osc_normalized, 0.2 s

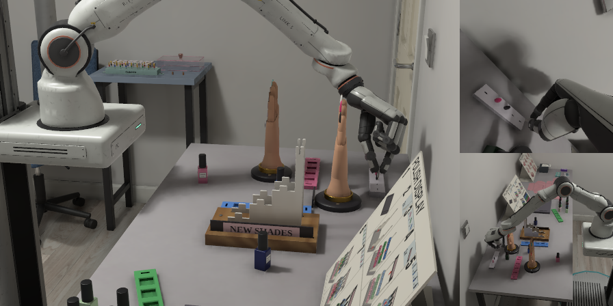R 797 117 78, -2 -34 -94, 100 -7 1, 0, tips 22 56 176, 24 75 179, 9 64 89, -14 61 80, -31 60 72. Base. Camera 693 -1384 627, -17 93 -33, 98 17 -1

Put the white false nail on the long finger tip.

[-0.004, 0.001, 0.260, 0.000, 0.000, 0.000, 1.00, 0.000, 0.000, 0.000, 0.000, 0.000, 0.000, 0.000, 0.000, 0.000, 0.000, 0.000, 0.000, 0.000, 0.000, 0.000, 0.000, 0.000, 0.000]
